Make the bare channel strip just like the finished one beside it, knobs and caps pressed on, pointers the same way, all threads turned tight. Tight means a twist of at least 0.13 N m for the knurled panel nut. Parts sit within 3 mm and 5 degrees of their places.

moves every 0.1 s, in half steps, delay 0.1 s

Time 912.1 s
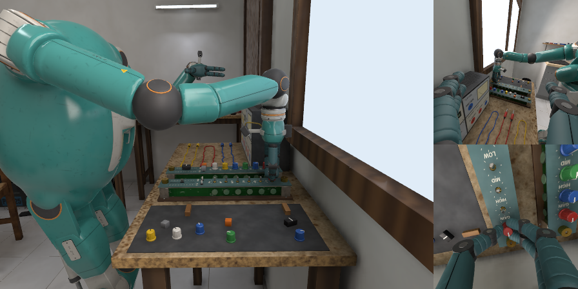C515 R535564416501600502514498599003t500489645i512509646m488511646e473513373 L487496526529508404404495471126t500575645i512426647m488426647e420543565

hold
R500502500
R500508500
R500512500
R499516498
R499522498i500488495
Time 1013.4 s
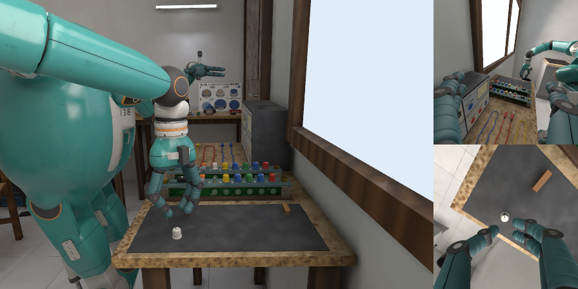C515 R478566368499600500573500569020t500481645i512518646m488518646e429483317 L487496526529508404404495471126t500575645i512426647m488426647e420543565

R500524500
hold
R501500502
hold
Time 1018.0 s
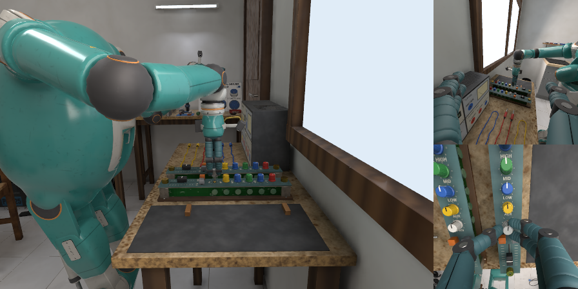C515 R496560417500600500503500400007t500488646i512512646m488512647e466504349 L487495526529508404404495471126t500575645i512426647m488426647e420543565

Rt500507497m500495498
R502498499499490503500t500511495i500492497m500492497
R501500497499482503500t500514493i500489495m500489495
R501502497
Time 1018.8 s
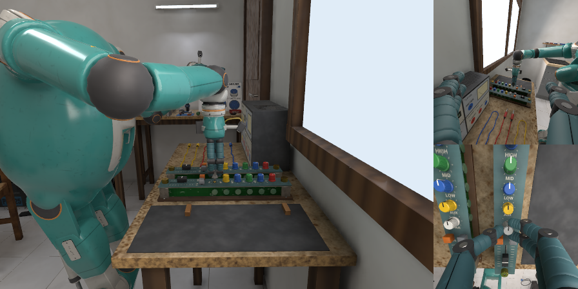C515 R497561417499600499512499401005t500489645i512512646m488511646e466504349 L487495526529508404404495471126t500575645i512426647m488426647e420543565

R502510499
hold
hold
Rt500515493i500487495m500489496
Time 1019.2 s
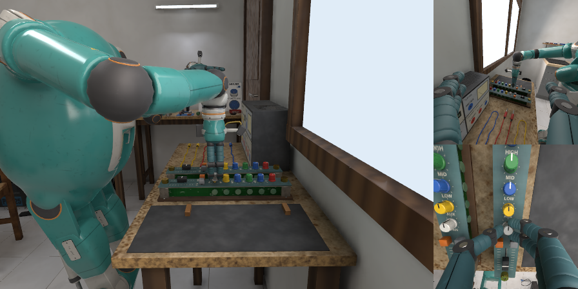C515 R497563417499600499512499401005t500489645i512512646m488511646e465505349 L487495526529508404404495471126t500575645i512426647m488426647e420543565

Rt500517492i500486494m500487495
Rt500519490i500484493m500485494
R500502500500496500500m500486494
R502504499500494500500
R502508499500494500500
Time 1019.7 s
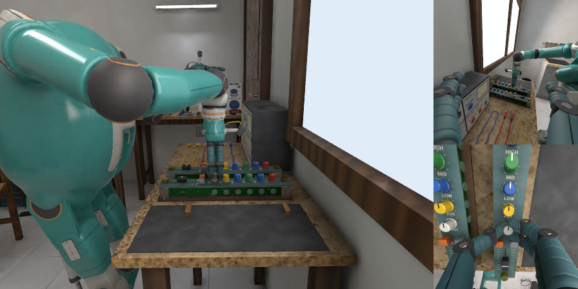C515 R496563417499600499514499401004t500489645i512511646m488510646e465505349 L487495526529508404404495471126t500575645i512426647m488426647e420543565

R502512499
R502516499
R502520499
R502522499
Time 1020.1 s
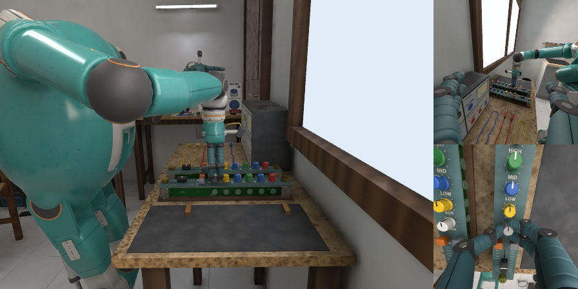C515 R496564417499600499516499401004t500489644i512511646m488510645e465505349 L486495526529507404404495471126t500575645i512426647m488426647e420543565

R502524499
Rt500519490i500486494m500486494
R502520499
R502514499
R502506499
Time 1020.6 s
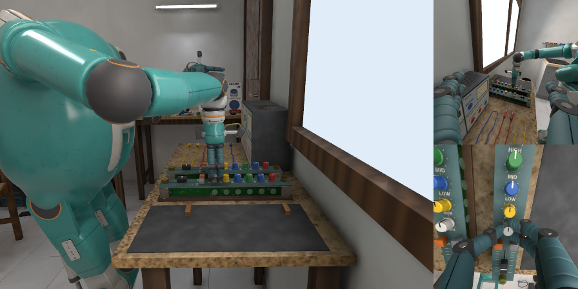C515 R496565417499600499516499401004t500489644i512511645m488510645e465506349 L486496526529508404404495471126t500575645i512426647m488426647e420543565

R502498499
R502494499
R502494499
hold
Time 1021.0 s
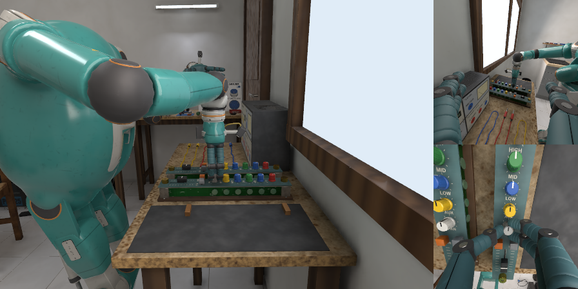C515 R496564417499600499516499401004t500489644i512511646m488510645e466505349 L487496526529508405404495471126t500575645i512426647m488426647e420543565

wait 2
Rt500515493i500489495m500489495
Rt500505498i500496499m500496499
Rt500499500i500501500m500501500
R502496499t500498500i500502500m500502500
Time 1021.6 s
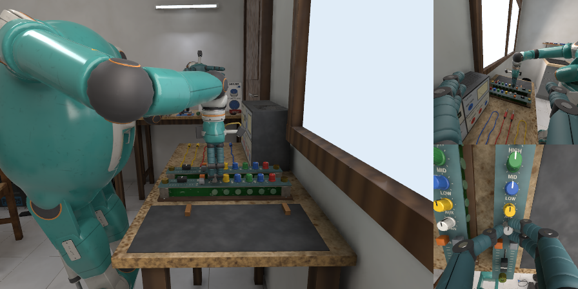C515 R496564417499600499516499401006t500488645i512512646m488511646e465505349 L487495526529507404404495471126t500575645i512426647m488426647e420543565

Rt500498499i500503499m500503499
Rt500497499i500504499m500504499
Rt500487500i500512501m500514500
Rt500486500i500513501m500518500
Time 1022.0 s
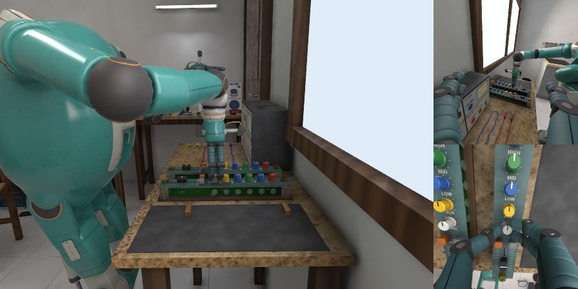C515 R497563417499600499516499401013t500484644i512515645m488515645e465505349 L487495526529508404404495471126t500575645i512426647m488426647e420543565

Rt500489501m500512501
hold
Rm500500501
Ri500501500
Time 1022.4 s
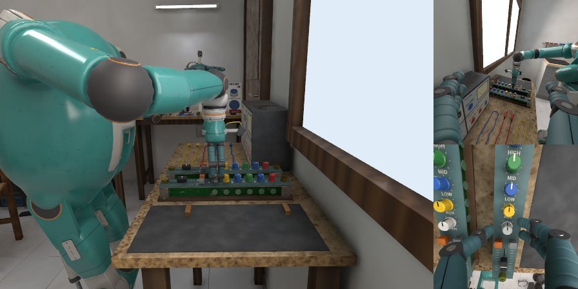C515 R497564417499600499516499401039t500471646i512527646m488529647e465505349 L487495526529508404404495471126t500575645i512426647m488426647e420543565

R500496500m500499500
R500472500
R502446495500498496500
R507436471503488480500
R508444448506476465500
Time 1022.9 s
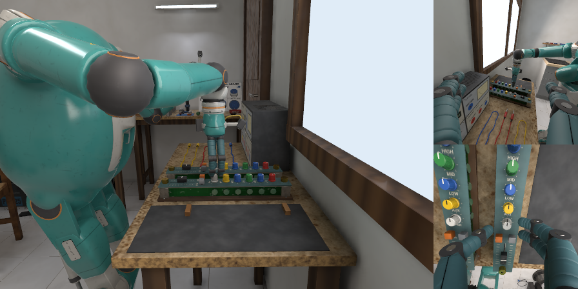C515 R497557417500600499516499401039t500471646i512527646m488528647e466502348 L487495526529507404404495471126t500575645i512426647m488426647e420543565

R510458433506468456500
R509474429505468454500
R512480430502470453500
R513480432498470454500
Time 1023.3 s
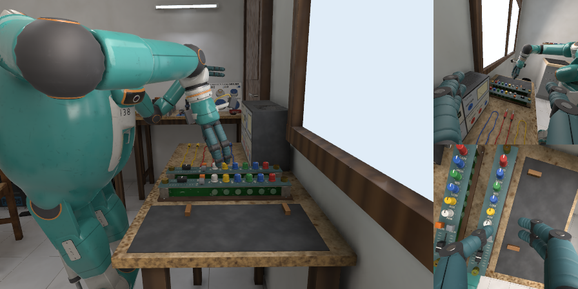C515 R500548402534594508538495408039t500471646i512527646m488528647e447492327 L487495526529507404404495471126t500575645i512426647m488426647e420543565

R512480439495474457500
R509484450495478462500
R507488462495484471500
R504492473497490481500
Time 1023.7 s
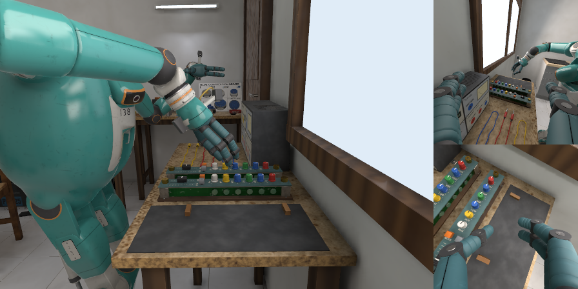C515 R503543390558580515550478416039t500471646i512527646m488528647e430485317 L487495526529507404404495471126t500575645i512426647m488426647e420543565

R502498487500494491500
R501500497
hold
hold
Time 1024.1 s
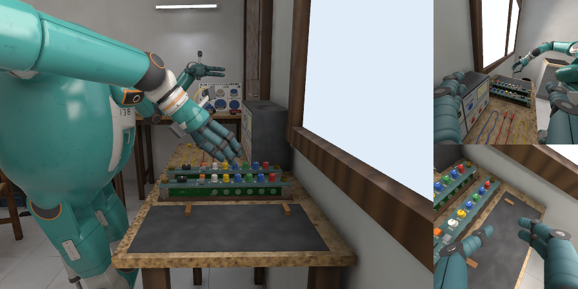C515 R504543387563576517552475418039t500471646i512527646m488528647e427483316 L487496526529507404404495471126t500575645i512426647m488426647e420543565

hold
hold
hold
hold
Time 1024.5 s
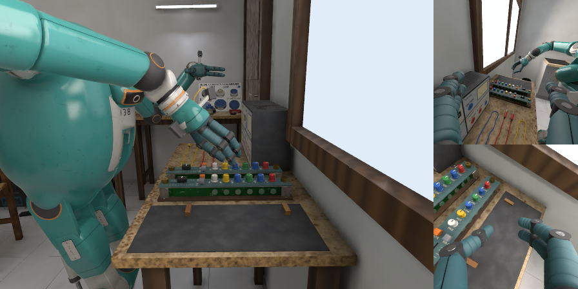C515 R504543387563576516552475418039t500471646i512527646m488528647e427483316 L487495526529508404404495471126t500575645i512426647m488426647e420543565

hold
hold
hold
hold
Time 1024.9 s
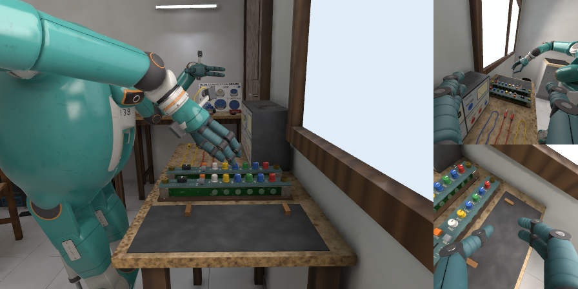C515 R504543387563576516552475418039t500471646i512527646m488528647e427483316 L487495526529508404404495471126t500575645i512426647m488426647e420543565

done
